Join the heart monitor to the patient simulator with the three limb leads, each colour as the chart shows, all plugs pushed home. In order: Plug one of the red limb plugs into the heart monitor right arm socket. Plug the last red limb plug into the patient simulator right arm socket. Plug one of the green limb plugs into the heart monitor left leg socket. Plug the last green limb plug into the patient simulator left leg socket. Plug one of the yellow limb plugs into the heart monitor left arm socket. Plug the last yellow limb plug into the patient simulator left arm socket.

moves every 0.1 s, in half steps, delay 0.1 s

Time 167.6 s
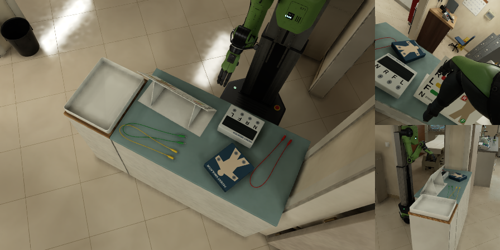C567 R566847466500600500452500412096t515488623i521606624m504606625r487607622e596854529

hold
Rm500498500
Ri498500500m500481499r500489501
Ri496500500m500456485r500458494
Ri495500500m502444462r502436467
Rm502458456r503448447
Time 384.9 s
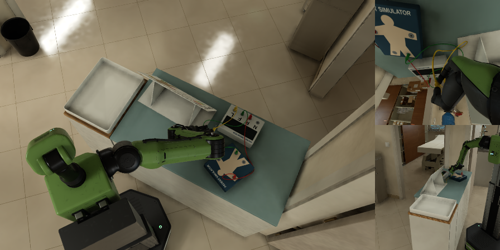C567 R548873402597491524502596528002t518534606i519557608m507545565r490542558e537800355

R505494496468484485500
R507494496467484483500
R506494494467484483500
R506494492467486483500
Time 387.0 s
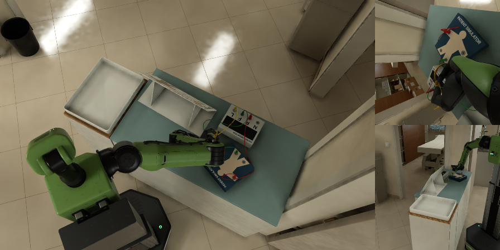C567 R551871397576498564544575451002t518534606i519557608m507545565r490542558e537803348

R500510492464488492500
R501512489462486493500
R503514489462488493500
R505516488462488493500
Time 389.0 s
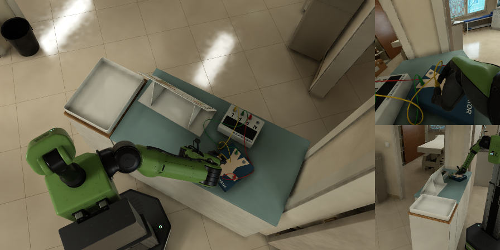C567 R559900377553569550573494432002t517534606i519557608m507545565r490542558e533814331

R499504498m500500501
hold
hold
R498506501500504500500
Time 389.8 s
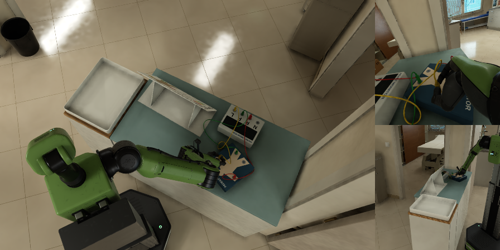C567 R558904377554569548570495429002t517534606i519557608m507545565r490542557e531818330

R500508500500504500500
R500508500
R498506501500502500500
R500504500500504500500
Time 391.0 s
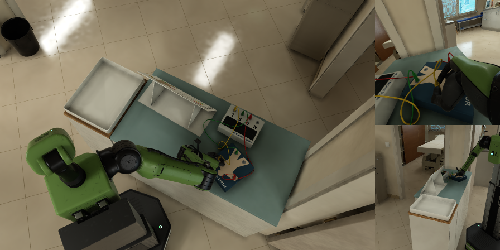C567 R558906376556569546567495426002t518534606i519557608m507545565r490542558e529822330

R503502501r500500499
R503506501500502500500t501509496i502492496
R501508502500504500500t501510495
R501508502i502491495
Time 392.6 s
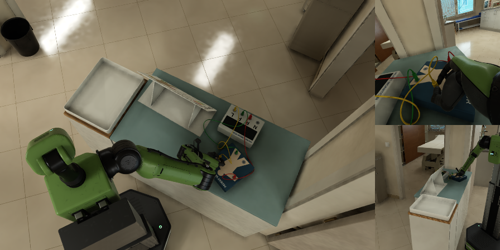C567 R559907377557569545565495425001t518534606i519557608m507545563r489543556e528823330

R497500499508520491500t500505498i501495497
R496502499510524491500t500506498
R497502497510524491500t501507497i501494496
R497502497512522490500t501506498i501495497r500500499
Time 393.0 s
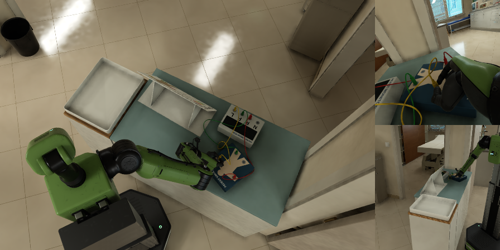C567 R558907376566563540555495417001t518534606i519556608m507545563r489543557e525827331

R497502497512520492500t501507497i501494497
R497502499507512496500t500508496i501493496
Rt500509496i501492496
Ri502491495
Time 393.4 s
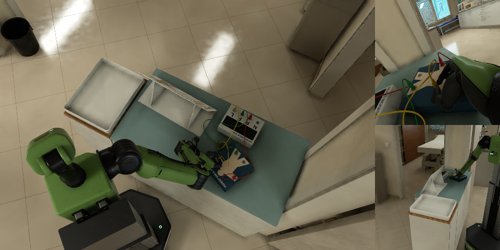C567 R558907376573558536545499411001t518534606i519556608m507545563r489543556e522831333

R502500499500500500500t501510495
hold
R502502499
R502502499500502500500t500509496i501492495
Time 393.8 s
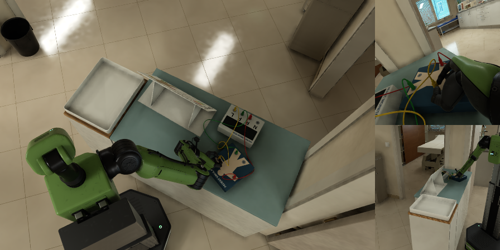C567 R558907376573558536545499411001t518534606i519556608m507545563r489543556e522831333

Rt500510495i501491494
hold
Ri502491495
hold
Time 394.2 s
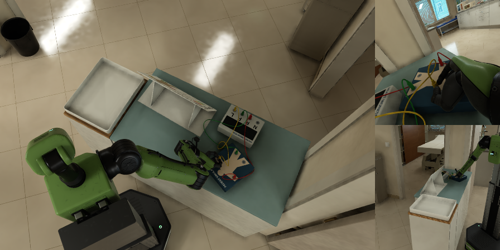C567 R558907376574557536544499410001t518534606i519556608m507545563r489543556e522832333

R500502500
R500504500
hold
R503506501500502500500
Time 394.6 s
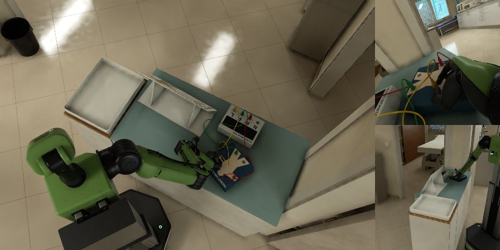C567 R558908376574557535544499410001t518535606i519556608m507545563r489543556e522832333

hold
R500506500
hold
hold
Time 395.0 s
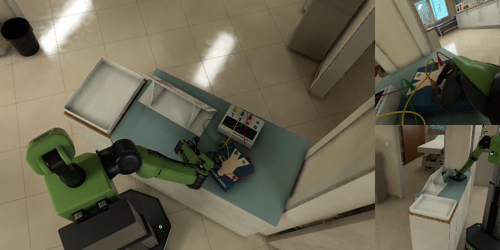C567 R558908376574557535543499410001t518535606i519556608m507545563r489543556e521833333

hold
Rt500507497i501493496
Rt500502499i500498499
Rt500499500i500501500
Rt500497500i500502500
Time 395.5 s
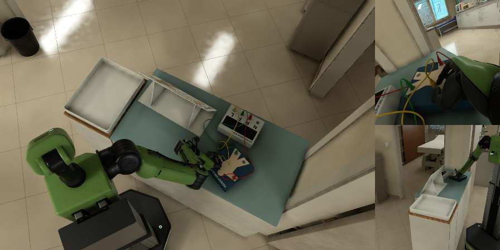C567 R558908376574558535543499410001t518535606i519556608m507545563r489543556e521833333

Rt500496501i500504500
Rt500495500i500505500
Rt500498500
hold
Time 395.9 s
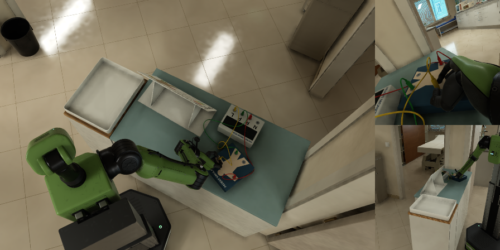C567 R558909376574558535543499410006t518531606i519560608m507545563r489543556e521833333

R500498500
R500490500500496500500i499502500m500499503r500499502
R500480500500492500500m500499504r500499504
R503476501500488500500
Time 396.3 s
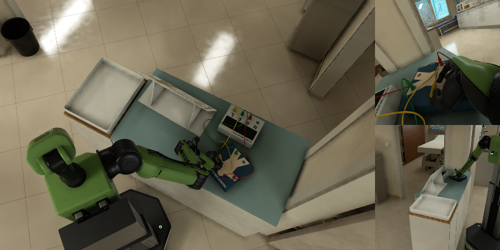C567 R558907376573558536545499411008t518531606i519563608m507544565r489542557e522832333

R507476502500486500500
R513482507500488500500m500500504r500499503
R515490508500492500500m500500505r501499505
Rm500500505
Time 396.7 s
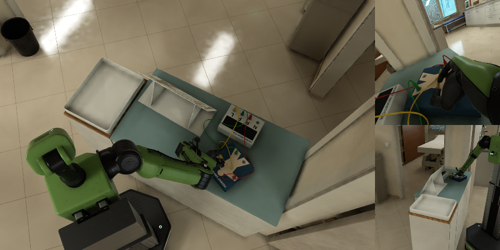C567 R560903377570558542552499415008t518531606i518564608m507543569r490541561e526827332

Rm499500504r500499504
R500500500
hold
Rm500500501
R497496499t499499500i499501500
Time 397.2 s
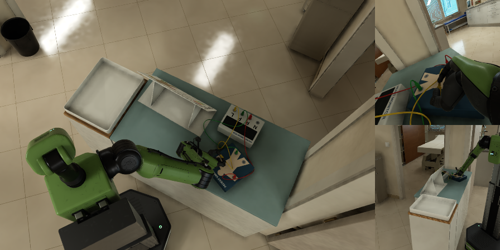C567 R561903377570557543553499415008t518531606i518564608m506543574r490540566e526826332

R492488494499498498500
R484476490
R484458488502496493500t500499500
R481448491506496492500
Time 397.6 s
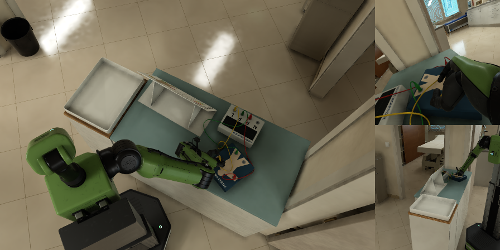C567 R559901376570557543554498416009t517530606i517565608m506543574r490540566e527824332

R470454492518496498500
R455472497535498510500
R427496502547508523500
R409514505549516529500
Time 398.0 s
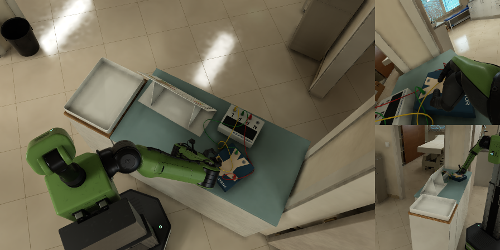C567 R553892375569551552556509418010t517529606i517565608m506543574r490540566e532817331

R416518507540518527500
R439512506527514521500
R468506504514508512500
hold
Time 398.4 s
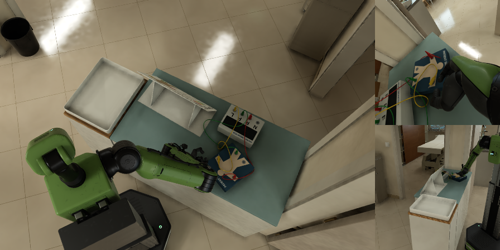C567 R537894377566547559542541419010t517529606i517565608m506543574r490540566e529821327

hold
R499500498500500500500
B500500499
B500500491
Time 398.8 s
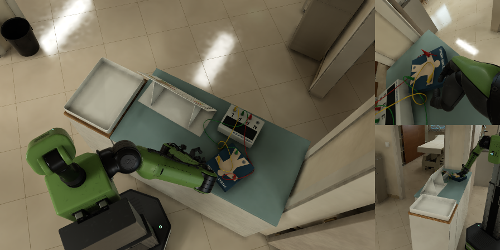C567 R535895377566547559540544420010t517529606i517565608m506543574r490540566e529821327

R500500500 B500500478
R502500499 B500500462
R503500497 B500500450
B500500438
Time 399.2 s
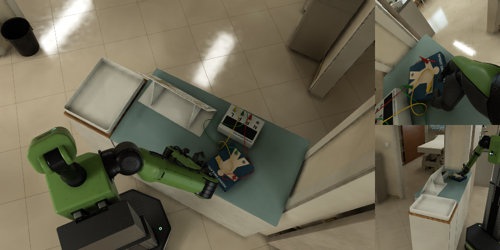C567 R541895369570547554535544417010t517529606i517565608m506543574r490540566e530821321

B500500430
R499500498 B500500424
B500500422
B500500421
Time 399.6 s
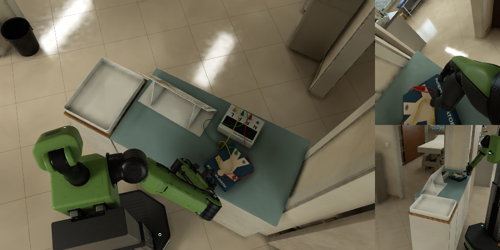C567 R552895344579547539517544412010t517529606i517565608m506543574r490540566e532821301

B500500425
B500500430
B500500439
B500500450
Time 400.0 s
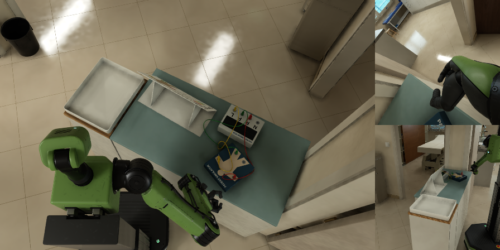C567 R558895317586547521498544410010t517529606i517565608m506543574r490540566e529821278

B500500462
R499498503 B500500476
hold
R499500504
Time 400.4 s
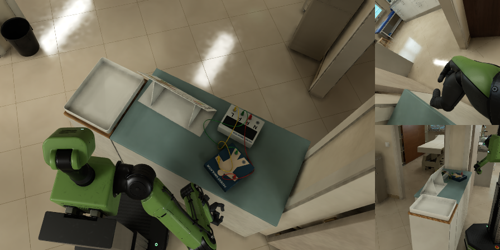C567 R559895304587547513490544411010t517529606i517565608m506543574r490540566e526821267

R501500504
hold
hold
hold
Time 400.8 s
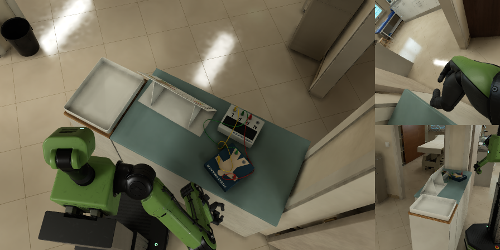C567 R559895305587547513490544411010t517529606i517565608m506543574r490540566e526821267

R498500513513508496500
R494500529528518489500
R490502543541528485500
R489502552552536484500
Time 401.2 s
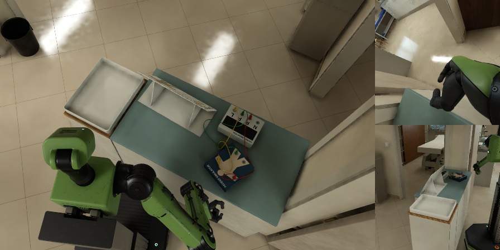C567 R558894307590543512486552416010t517529606i517565608m506543574r490540566e526822268

R490500555555538483500
R491498557558540484500
R491500557556540485500
R491498557557540487500
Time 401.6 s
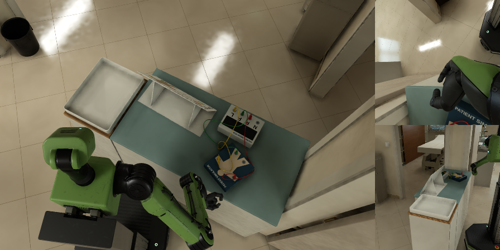C567 R556894319596528499475584452010t517529606i517565608m506543574r490540566e524828272

R493498557555540487500
R493496557555540489500
R493496559555542489500
R495494558556542491500
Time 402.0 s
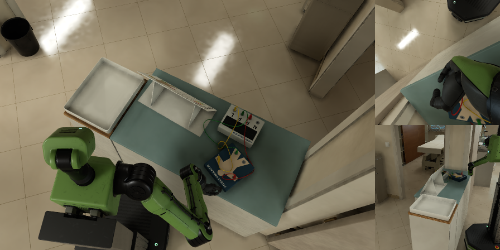C567 R555893330595523480475597495010t517529606i517565608m506543574r490540566e524832277

R497494558554542492500
R497494558555542494500
R499494559555544495500
R501492558555546495500
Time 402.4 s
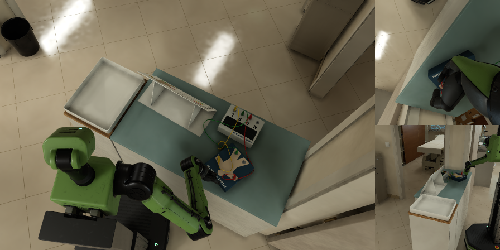C567 R554892341588530462486591539010t517529606i517565608m506543574r490540566e524835283

R503492558555546495500
R505492555554546498500
R508494552552546499500
R510494551552546499500
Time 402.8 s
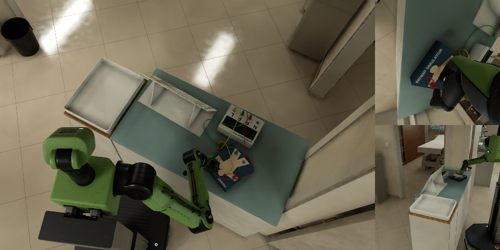C567 R554892352574545449507570572010t517529606i517565608m506543574r490540566e526837290

R512494551552546500500
R514494550552548500500
R515496548551548503500
R516498543549550504500
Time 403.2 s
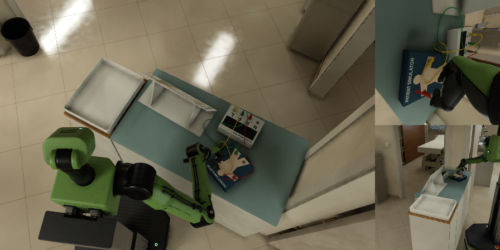C567 R556891363555565448534540585010t517529606i517565608m506543574r490540566e527838295

R517500541549550504500
R518500538549550504500
R518502532547550504500
R517504528548552506500
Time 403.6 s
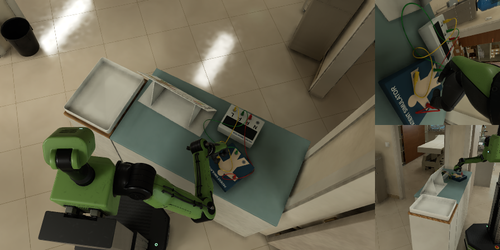C567 R559892371536583457563513577010t517529606i517565608m506543574r490540566e528838300

R517506522546554507500
R515508514544552505500
R511508507535544504500
R507506502524532503500
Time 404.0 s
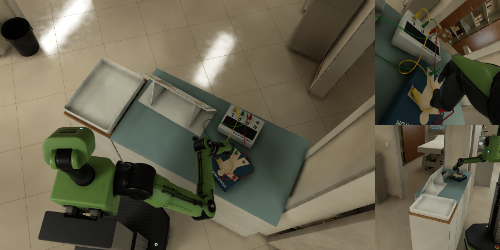C567 R561894376519595475586496550010t517529606i517565608m506543574r490540566e529838302

R504502499513518502500
hold
hold
hold
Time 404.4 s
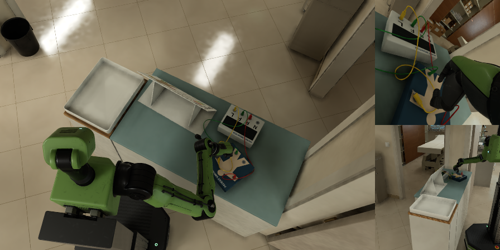C567 R562895377515597481592493539010t517529606i517565608m506543574r490540566e529838302

R497504497504504501500
R494510495513510502500
R493514492520516504500
R490516488523518506500
R490518487525520507500
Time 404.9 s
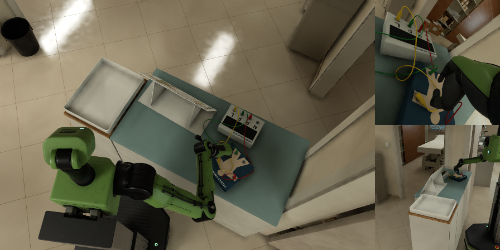C567 R561896376513598486593492535010t517529606i517565608m506543574r490540566e529838300

R490520488525520507500
R490520488526520509500
R490520487526520509500
R491520486524520509500
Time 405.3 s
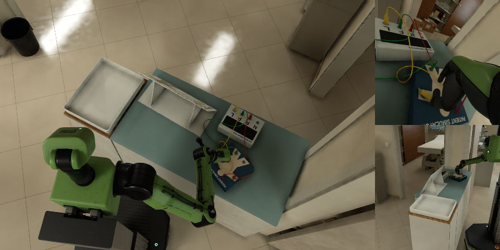C567 R559901374507600504598492518010t517529606i517565608m506543574r490540566e529836295

R493522485524520509500
R495528485523522512500
R496530487520522511500
R498532492511514509500
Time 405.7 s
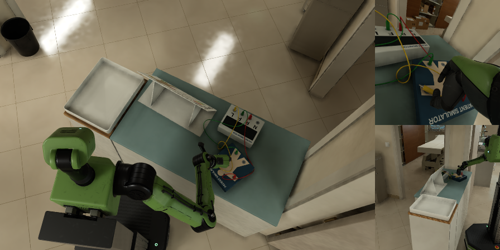C567 R557905372502598521600498502010t517529606i517565608m506543574r490540566e528835290

R499532498504504505500
R500528500499500504500
R500520500
R500512500
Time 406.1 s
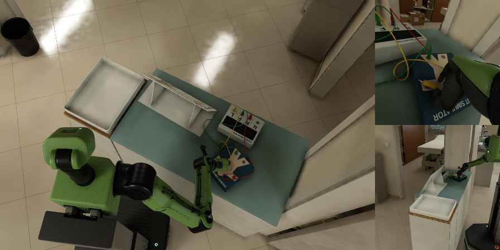C567 R557912371498597525600503496010t517529606i517565608m506543574r490540566e525838290

R500506500
R498502501
hold
hold
Rt500505500i500495500
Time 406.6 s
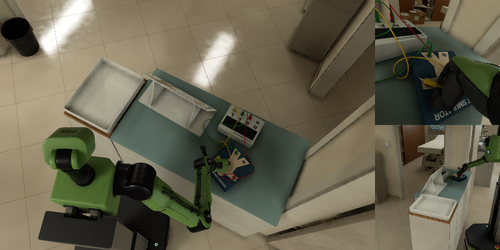C567 R557913371498597525600503496010t517529606i517565608m506543574r490540566e524839291

hold
R500502500i501495500
Ri501495500
Ri501495500
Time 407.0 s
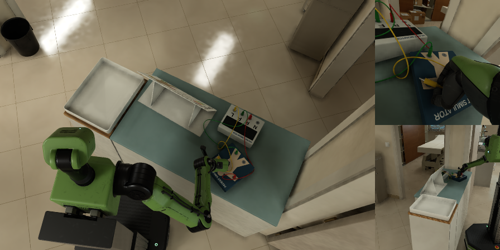C567 R557913371498597525600503496004t517534606i518561608m506543574r490540566e524839291

Rt500501500i500495500
Rt500502500i500495500
Rt500503500i500495500
Rt500503500i501495499
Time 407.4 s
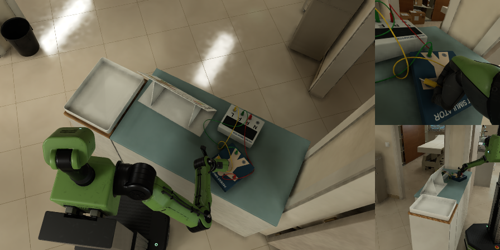C567 R557913371498597525600503496000t517535606i518557608m506543574r490540566e524839291

Rt500499500i500499499
Rt501502498i501497498m500500499
Rt501505497i501495497m500500497r500500497
Rt501506497i501494497
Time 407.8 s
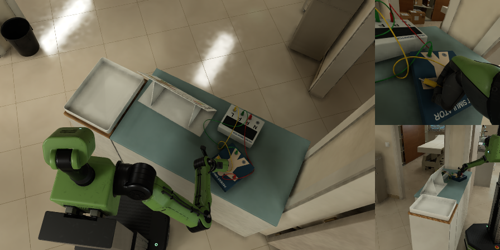C567 R557913371498597525600503496000t517536606i519555608m506543574r490540566e524839291

Rt500505498i500495498m500500497
Rt500503499i500497499m500500497r500500497
Rm500500497
Rm500500497r500500497
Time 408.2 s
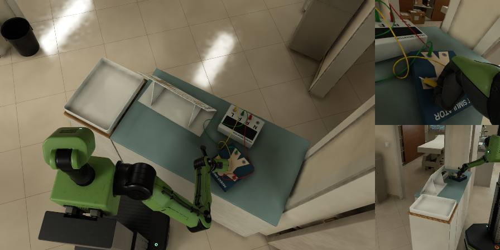C567 R557914371497597525600504496000t517536606i519554607m506543570r490540562e524839291

Rm500500497r500501498
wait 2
Rm500501499r500501499
R500498500
R500494500
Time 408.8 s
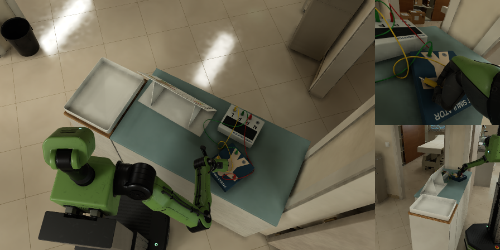C567 R557914371498597525600504496000t517536606i519554608m506544566r490541559e524839291

R500488500499500498500
R498482501
R498476501499500496500
R500472500501500496500
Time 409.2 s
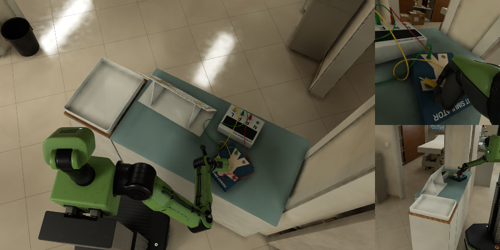C567 R557911371499597525600502496000t517536606i519554608m506544566r490542558e525838290

R499470498
R497480499501500497500
hold
hold
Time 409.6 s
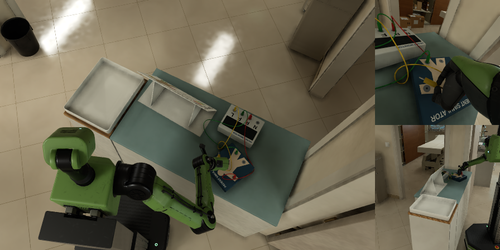C567 R557906371501597525600500496000t517536606i519554608m506544566r490542558e528835289

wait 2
R501498502497490499500
R501496504495480497500
R500494506494472494500
R500494508492466494500
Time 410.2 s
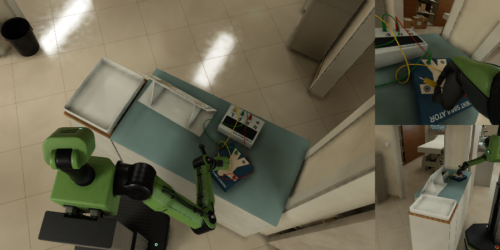C567 R557906371501597524600499503000t517536606i519554608m506544566r490542558e529834289

R501492510491464492500
R500494508493462492500
R499494511493462492500
R499494511493462492500
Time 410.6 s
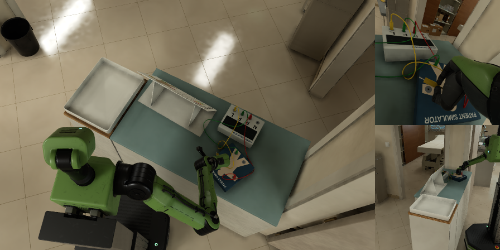C567 R557904373501598518596494527000t517536606i519554608m506544566r490542558e531830288

R499496511493464490500
R501496510495464489500
R502496512495464491500
R500496513496464489500
